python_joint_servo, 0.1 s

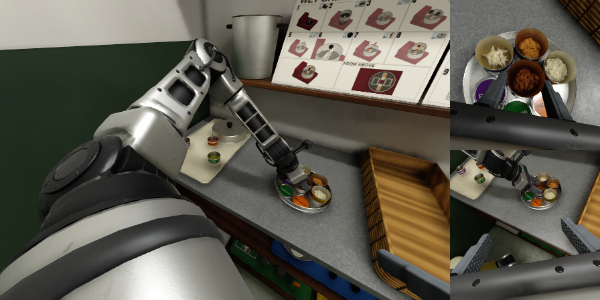R joints 54 31 -36 142 -111 89 25, 331 -16 272, 34 68 -65, 89 -45 -1, 110. L joints -67 136 30 107 -148 19 85, 522 221 54, 58 -26 -77, -41 -91 0, 55. Torso joints 395. Base. Camera 88 72 480, 44 66 -62, 83 -55 0
right.servo_j([0.944, 0.546, -0.634, 2.484, -1.932, 1.559, 0.442])
right.gripper.move(0.110)
left.servo_j([-1.165, 2.373, 0.522, 1.871, -2.585, 0.325, 1.479])
left.gripper.move(0.055)
torso.move(0.395)
base.move(0.000, 0.000, 0.000)

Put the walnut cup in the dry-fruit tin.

right.servo_j([0.943, 0.546, -0.635, 2.485, -1.934, 1.558, 0.441])
left.servo_j([-1.160, 2.409, 0.478, 1.861, -2.702, 0.307, 1.623])
left.gripper.move(0.049)
